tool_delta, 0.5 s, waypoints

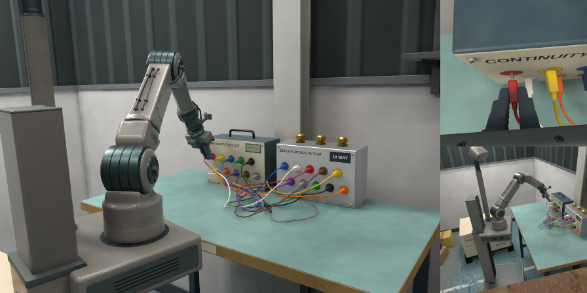R -64 323 1565, 30 87 40, 79 1 -61, 11. Base. Camera 450, -1 18 98, 100 4 0

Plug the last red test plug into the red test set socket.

R518501511501499499490 B500500501
